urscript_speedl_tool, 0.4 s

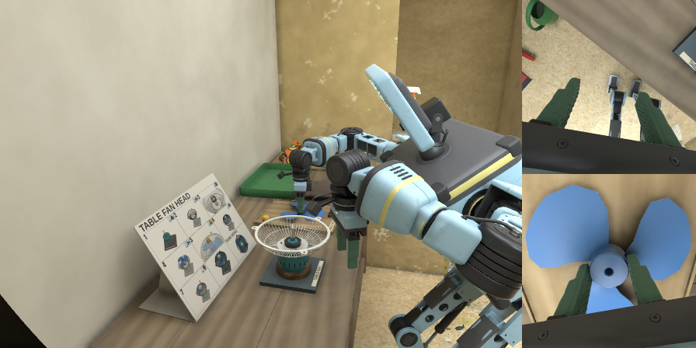R 127 652 1404, 0 100 0, 18 0 98, 42. L 169 469 745, 1 100 0, -10 0 99, 66. Base. Camera 692, -2 33 94, 100 6 0

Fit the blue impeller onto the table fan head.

speedl(in_tool([-0.001, -0.014, -0.074, 0.00, 0.00, 0.00]), a=5) # right
rq_move(180) # right
speedl(in_tool([0.000, 0.000, 0.000, 0.00, 0.00, 0.00]), a=5) # left
rq_move(102) # left
set_base([0.000, 0.000, 0.000])
